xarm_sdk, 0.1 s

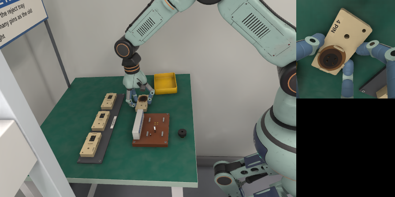R 495 -113 814, -5 0 -100, 100 1 -5, 41, tips 0 -41 147, 17 15 143, -17 14 143. Base. Camera 309 647 1376, 15 -80 -58, -99 -11 -10
arm.set_servo_cartesian([494.6, -113.2, 814.3, -177.3, -0.2, 90.7])
arm.set_gripper_position(246)
arm.move_thumb(0.0, -40.9, 146.6)
arm.move_index(16.8, 15.3, 143.4)
arm.move_middle(-16.6, 14.4, 143.1)
base.move(0.0, 0.0, 0.0)

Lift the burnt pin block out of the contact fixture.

arm.set_servo_cartesian([494.5, -113.2, 813.8, -177.2, -0.2, 90.7])
arm.set_gripper_position(235)
arm.move_thumb(0.0, -42.4, 146.6)
arm.move_index(17.2, 15.9, 143.4)
arm.move_middle(-17.1, 15.0, 143.2)
